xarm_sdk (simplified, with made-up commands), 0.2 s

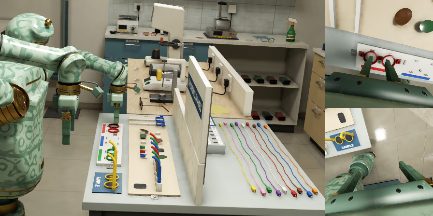R 286 -379 228, 0 0 -100, 0 -100 0, 110. L 415 346 47, 0 0 -100, 0 -100 0, 35. Base. Camera 437 -1874 751, 7 96 -28, 100 -6 6
right.set_servo_cartesian([285.8, -378.8, 227.6, 180.0, -0.1, 0.1])
right.set_gripper_position(850)
left.set_servo_cartesian([415.0, 345.6, 46.9, 179.8, -0.2, -0.1])
left.set_gripper_position(270)
base.move(0.0, 0.0, 0.0)

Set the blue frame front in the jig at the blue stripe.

right.set_servo_cartesian([286.2, -378.6, 227.5, 180.0, -0.1, 0.1])
left.set_servo_cartesian([456.8, 368.3, 60.3, 179.8, -0.1, 0.0])
base.move(-0.1, -0.2, 0.0)
